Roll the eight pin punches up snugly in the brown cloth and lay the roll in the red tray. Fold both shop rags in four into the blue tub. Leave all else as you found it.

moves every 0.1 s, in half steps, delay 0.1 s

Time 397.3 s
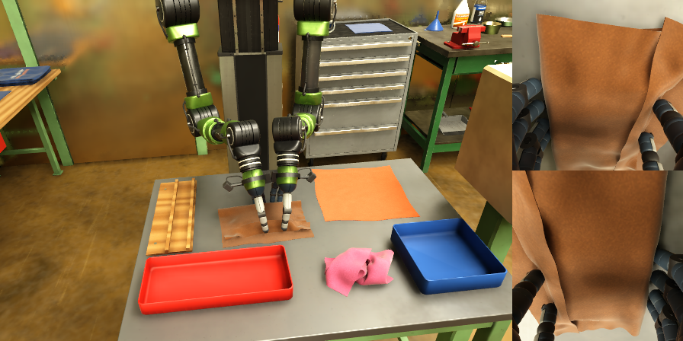C533 R500677458516599500487502599105t500438646i512561647m488560647e450645549 L513677460484599496513499401107t500564646i512439648m488440648e541649558

Rt500520501i500483501m500485501 L499502508t500501500i500498499m500498499
R499510510t500514501i500486501m500489501 Lt500488502i500506501m500507501
Rt500510501i500491500m500494500 L499500506t500476502i500514501m500515501
R499510508t500505501i500494500m500497500 Lt500500501i500502499m500502499
R499508508t500505501m500497500 L499502508t500496501i500503500m500502500
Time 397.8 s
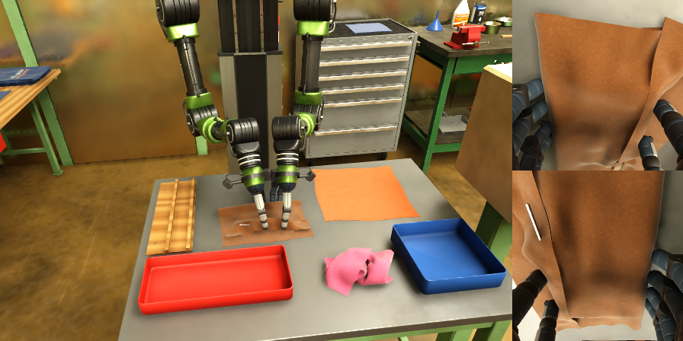C533 R500676458516599499487503599099t500442646i512559647m488557647e450645550 L512676460484599496513498401103t500563646i512441647m488443647e542649559

R499502508t500505500i500494500m500496500 L499500508t500496500i500503500m500503500
R499500508t500507500m500495500 Lt500492499i500505500m500505500
R499500508t500508500i500493500m500494500 L499498508t500493500i500505500m500505500
Rt500510500i500492500m500493500 Lt500491500i500506500m500506500
Rt500511500i500491500m500492500 Lt500490500i500508500m500507500
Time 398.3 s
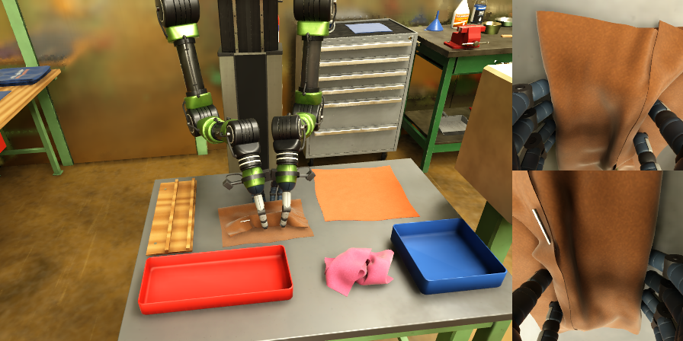C533 R500677460516599500487502599091t500445646i512554647m488553647e450645550 L512677462484599497513499401092t500557646i512447647m488448647e542649560

Rt500507500i500494500m500495500 Lt500488500i500509500m500508500
L500502502t500492500i500506500m500506500
Ri500493500 Lt500493501m500505500
Ri500493501m500495500 Li500506500
hold
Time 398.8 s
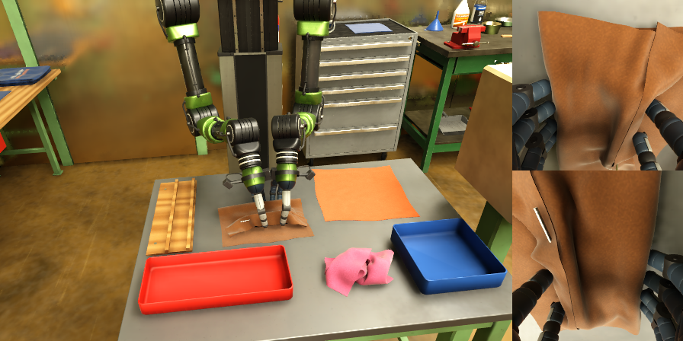C533 R500676460516599500487502599089t500446645i512554646m488552647e449646551 L512676462484599496513498401089t500555645i512448647m488450647e542649560

hold
Ri500494500m500496500
Rt500505500i500495500m500497500
R498504504t500507500i500493500m500495500
Rt500508501 L500502504
R499504506
R499504506 L501502506
R499504508 L499502508
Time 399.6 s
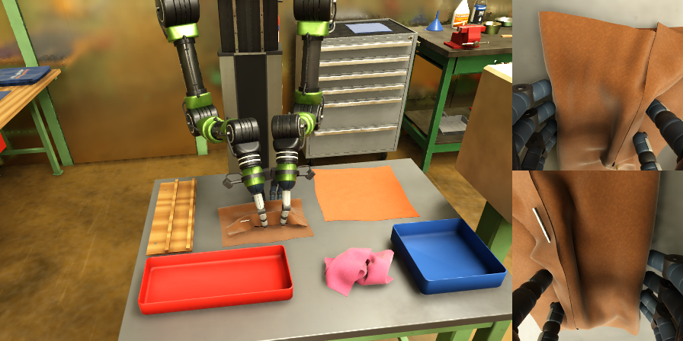C533 R499676460516599500487502599089t500446645i512553646m488551646e449646551 L512676462484599496513498401089t500556645i512448646m488451647e542649560

R499504508
R499504510 L499502508
L499502508
R497504508t500509501i500493501m500495501 L499502508
R497504508t500511501i500492501m500494501 L499502508
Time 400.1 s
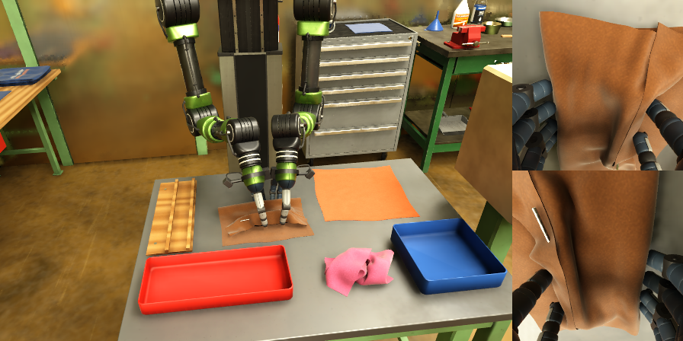C533 R499676461516599499487503599089t500446645i512553646m488551646e449646552 L512676463484599496514498401089t500556645i512449646m488451647e542649561

R497504508t500509501i500494501m500495501 L499504508
R499504510 L499504508
L499504508
R499504510 L499504508
Rm500496500 L499504508
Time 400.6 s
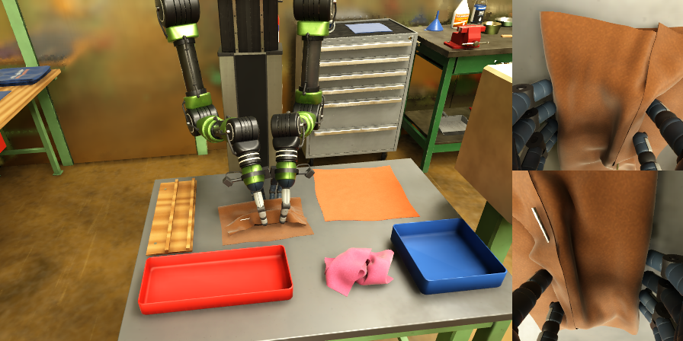C533 R499676462516599500487503599089t500445645i512552647m488551647e449646552 L512676464484599496514498401089t500556645i512449646m488451647e542649562

R499504508 L499504510
R499506508i500494500
hold
hold
hold
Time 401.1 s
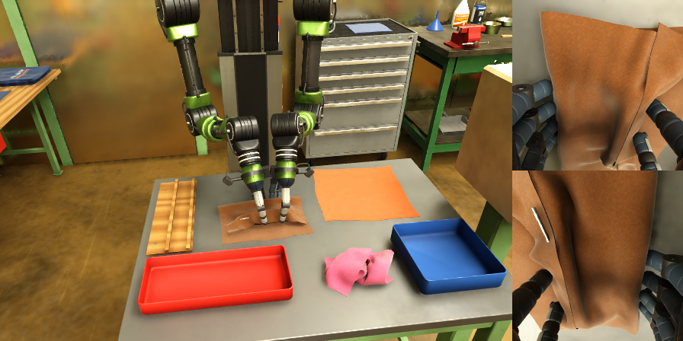C533 R499676463516599499487503599088t500446645i512552647m488551647e448646553 L512676465484599496514498401089t500556645i512449646m488451647e542649563

hold
hold
R498502502506500501500 L500500502504500500500
R498500502508500501500 L500498502506502499500
R498498502510500501500 L500496500510502501500
R498498502510498501500m500495500 L500496500510502501500m500504500
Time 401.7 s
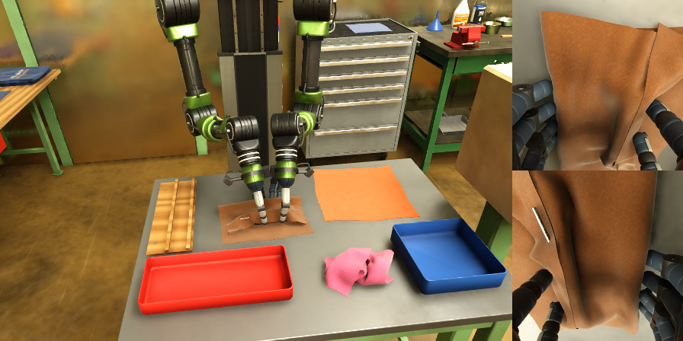C533 R499676463516599501487501599088t500446645i512552646m488551647e449646553 L512676465484599497513499401089t500556645i512449646m488451647e542649562

R498498502510498501500t500510500i500493500 L500496500510502501500t500491500i500506500m500505500
R498498500510498503500t500511500i500492500m500494500 L500496502510502501500t500490500i500507500m500506500
R498498500512498503500t500512500i500491500m500494500 L500496500510502501500t500489500i500508500m500507500
R500498500512498503500t500511500i500490500m500494500 L500498500512502501500t500488500i500510500m500507500
R500498500512498501500t500507500i500493500m500497500 L500498500512502501500t500487500i500511500m500508500
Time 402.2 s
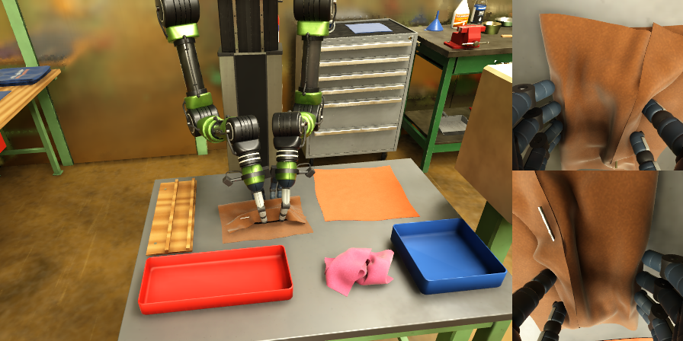C533 R499675463515599507486496599079t500451645i512549646m488545647e450645549 L512675465484599503512505401079t500551645i512452646m488457647e541649559

R500500500512500501500t500507500i500492500m500496500 L500500498512502501500t500488500i500512500m500508500
R500500498510500501500t500506500i500493500m500495500 L500500498510500501500t500488499i500512499m500509499
R500500498510498501500t500507500i500493500m500494500 L500500498510500501500t500487499i500512499m500510499
R500500498508498501500t500508500i500493500m500494500 L500500500508500501500t500489499i500510499m500510499
Rt500509499i500492499m500493499 Lt500505501i500495501m500493501
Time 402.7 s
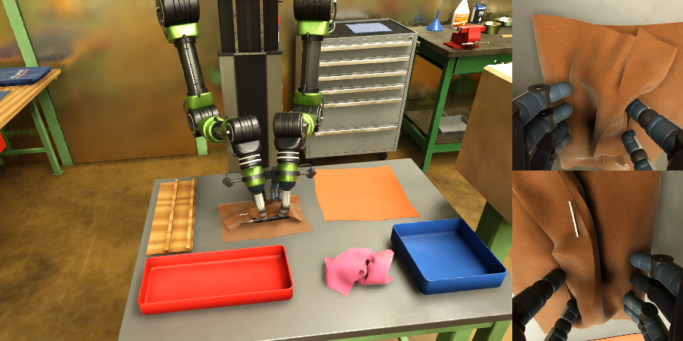C533 R499674462514598513485489598061t500461645i512539646m488538647e451644546 L512674464483598509511511401048t500534644i512468646m488469646e541648555

Rt500509499i500491499m500492499 Lt500511502i500491501
Rt500495501i500503500m500503500 Lt500513502
Rt500491502i500506501 Lt500506500
Rt500489502 Lt500500499
R500498500t500493501m500503500
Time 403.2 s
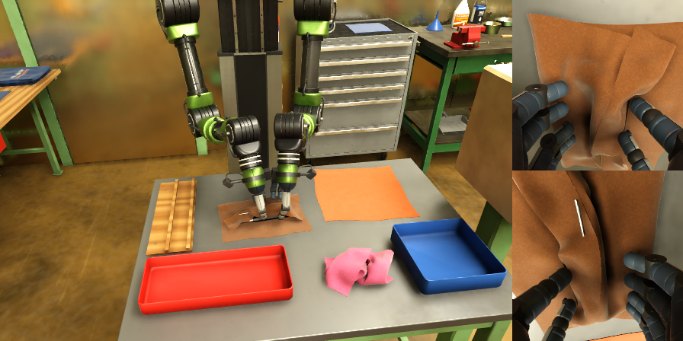C533 R499674462514598515485487598055t500463645i512535646m488535646e452643544 L512674464483598512511514402062t500542646i512463646m488463647e540648553

Rt500497500 Lt500498500
Rt500502500
hold
hold
Rt500502499
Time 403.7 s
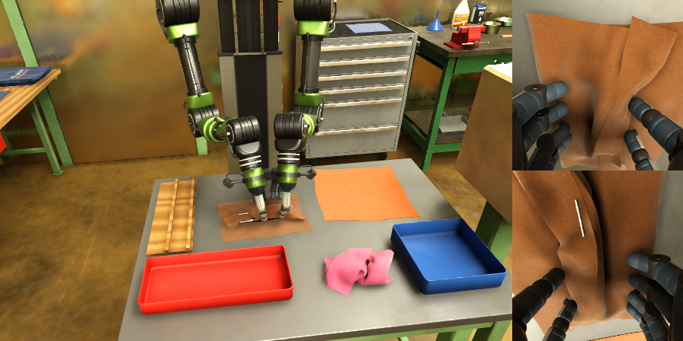C533 R499674462514598516485486598061t500459646i512538647m488538646e452643544 L512674464483598512511514402060t500539645i512462646m488463647e540648553

hold
hold
hold
hold
hold
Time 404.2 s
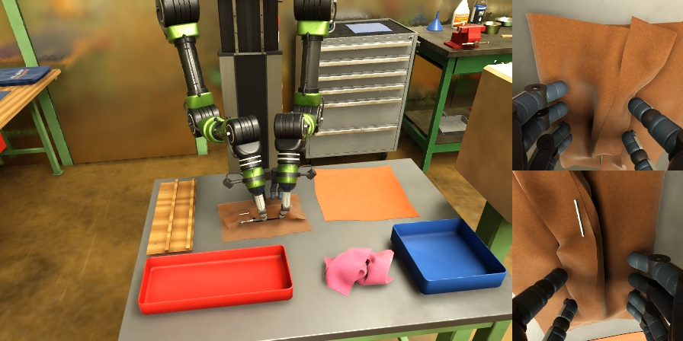C533 R499674462514598516485486598059t500461645i512538647m488538646e452643544 L512674464483598512511514402060t500539645i512462646m488463647e540648553

hold
hold
hold
hold
hold
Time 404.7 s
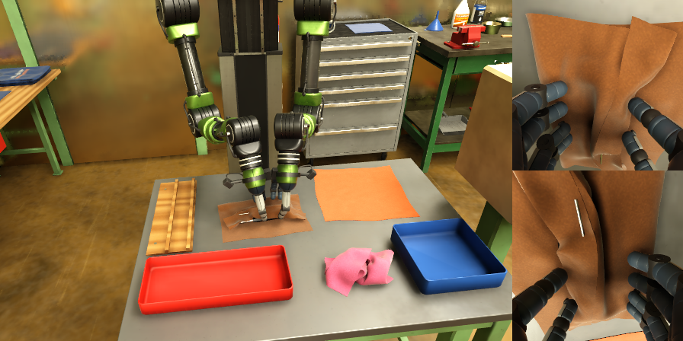C533 R499674462514598516485486598059t500461645i512538647m488538646e452643544 L512674464483598512511514402060t500539645i512462646m488463647e540648553

hold
Rt500499500i500501500m500501500 Li500499500m500499500
R498500502502500500500t500496500i500504500m500504500 L498498502502502500500t500504500i500496500m500495500
R498500502504498502500 L498498502504502500500
R498498504t500493500i500507500m500507500 L498498504t500507500i500493500m500493500
R499498506t500496500i500504500m500504500 L499498508504500500500t500503500i500496500m500496500
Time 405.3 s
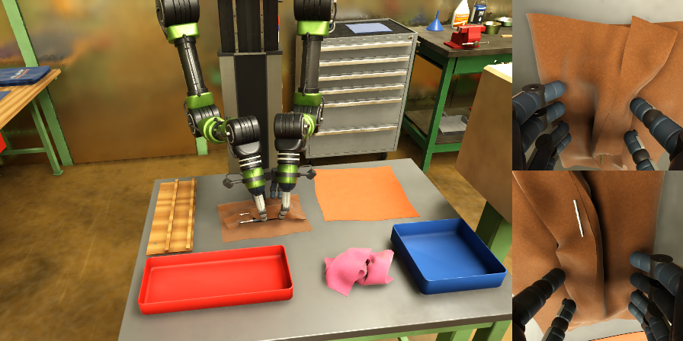C533 R499674462514598517485485598065t500458645i512540647m488541646e452643544 L512674464483598513511515402065t500542645i512460646m488459647e540648553

R499498510500500500500t500492500i500508500m500508500 L499498510502500500500t500507500i500492500m500492500
R497498512t500497500i500504500m500503500 L497496512500500500500t500504500i500496500m500496500
R497498512498502498500t500492500i500509500m500509500 L497498512498500500500t500509500i500491500m500492500
R497498512t500497500i500504500m500504500 L497498512496500500500t500504500i500496500m500496500
R499498510496500498500t500492500i500508500m500508500 Lt500508500i500492500m500492500
